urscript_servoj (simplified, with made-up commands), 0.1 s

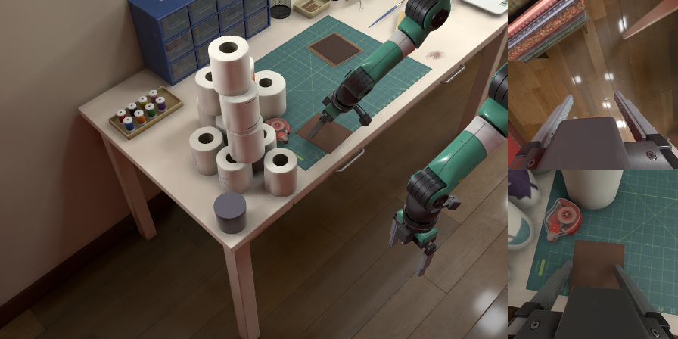R joints 1 9 51 -29 -53 88, 305 -302 785, 16 -40 -90, -95 -31 -4, 80. L joints 0 51 2 0 -53 0, 422 199 867, 0 0 -100, 0 -100 0, 80. Torso joints 530. Base. Camera 977 593 1923, -28 -58 -77, -87 50 -5
right: servoj([0.0230, 0.1505, 0.8963, -0.5118, -0.9264, 1.5306])
right: rq_move(0)
left: servoj([-0.0005, 0.8847, 0.0319, -0.0002, -0.9178, 0.0006])
left: rq_move(0)
set_torso([0.530])
set_base([0.000, 0.000, 0.0000])

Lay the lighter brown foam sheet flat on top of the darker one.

right: servoj([0.0226, 0.1540, 0.8874, -0.5136, -0.9225, 1.5342])
left: servoj([-0.0004, 0.8730, 0.0531, 0.0000, -0.9276, 0.0003])
